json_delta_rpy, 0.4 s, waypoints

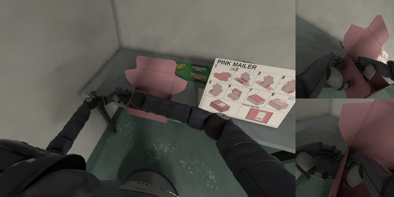R 508 218 30, 2 32 -95, 100 -2 1, 47, tips 13 17 124, 18 78 125, 4 78 125, -12 78 122, -27 80 109. L 508 253 48, 5 -97 -25, -99 -2 -11, 52, tips 15 -13 125, 20 -81 125, 4 -80 126, -13 -81 122, -28 -83 109. Base. Head 16 51. Camera 122 22 586, 60 18 -78, 28 -96 0

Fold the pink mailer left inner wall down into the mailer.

{"right": {"position": {"x": -3.9, "y": 14.0, "z": -5.4}, "rotation": {"roll": 2.0, "pitch": 0.1, "yaw": 1.0}, "grip": 0.47, "thumb": {"thumb_x": 4.0, "thumb_y": 0.0, "thumb_z": 0.0}, "index": {"index_x": 5.0, "index_y": -2.0, "index_z": 1.1}, "middle": {"middle_x": 0.1, "middle_y": -0.1, "middle_z": 0.0}, "ring": {"ring_x": -0.1, "ring_y": 0.1, "ring_z": 0.0}, "little": {"little_x": 0.0, "little_y": 0.6, "little_z": 0.0}}, "left": {"position": {"x": -0.8, "y": -13.4, "z": -2.3}, "rotation": {"roll": 0.3, "pitch": 0.6, "yaw": -2.5}, "thumb": {"thumb_x": 0.2, "thumb_y": -0.1, "thumb_z": 0.0}, "index": {"index_x": 1.2, "index_y": 2.1, "index_z": 0.1}, "middle": {"middle_x": 0.1, "middle_y": 0.7, "middle_z": 0.0}, "ring": {"ring_x": 0.0, "ring_y": -0.2, "ring_z": 0.0}, "little": {"little_x": 0.0, "little_y": -0.1, "little_z": 0.0}}, "head": {"pan": -0.1, "tilt": 0.0}}
